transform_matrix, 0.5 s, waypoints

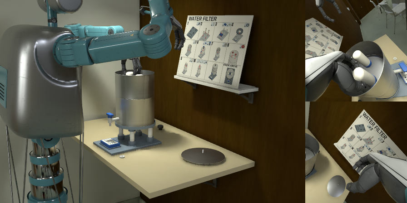R 490 -240 497, -1 0 -100, 99 17 -1, 47, tips 15 16 125, 24 77 125, 6 78 125. L 457 64 347, 0 1 -100, -38 92 1, 47, tips 15 -16 125, 24 -77 125, 6 -78 125. Base. Camera -395 -1467 618, 53 82 -23, 84 -54 1
right matrix: -0.172 0.985 -0.007 0.490 0.985 0.172 -0.001 -0.240 0.000 -0.007 -1.000 0.497; gripper: 0.047; thumb: 0.015 0.016 0.125; index: 0.024 0.077 0.125; middle: 0.006 0.078 0.125
left matrix: -0.924 -0.383 -0.002 0.457 -0.383 0.924 0.008 0.064 -0.002 0.008 -1.000 0.347; gripper: 0.047; thumb: 0.015 -0.016 0.125; index: 0.024 -0.077 0.125; middle: 0.006 -0.078 0.125
base: 0.000 0.000 0.000

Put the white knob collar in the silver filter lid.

right matrix: -0.171 0.985 -0.006 0.490 0.985 0.171 -0.002 -0.240 -0.001 -0.007 -1.000 0.497
left matrix: -0.257 -0.966 -0.002 0.456 -0.966 0.257 0.002 0.064 -0.001 0.002 -1.000 0.347
